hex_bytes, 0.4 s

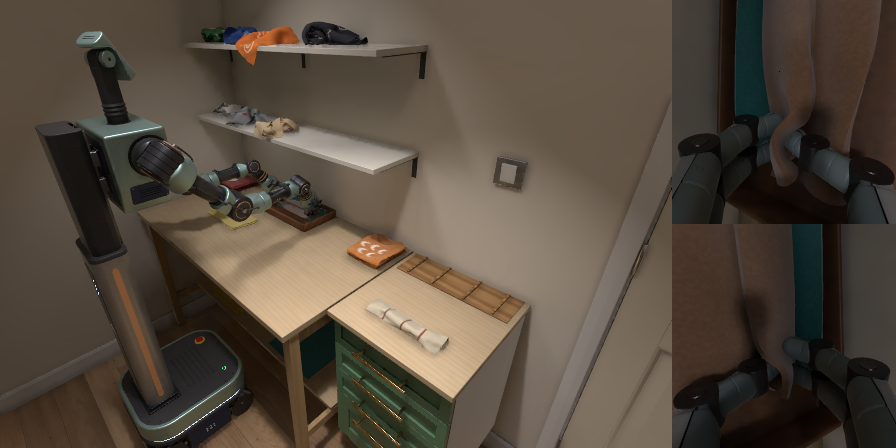R -121 775 1573, 20 79 59, 59 -57 57, 0, tips 0 -8 144, 12 7 145, -12 10 146. L -277 773 1712, 60 78 18, -59 58 -57, 0, tips 0 8 143, 12 -8 145, -12 -9 146. Base. Camera 816, -1 48 88, 100 3 0

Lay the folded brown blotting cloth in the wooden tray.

80083A803800800800D9D8006D18698009098518008F88508037BD806800800800D878009308698006FB8448006F9845800800800
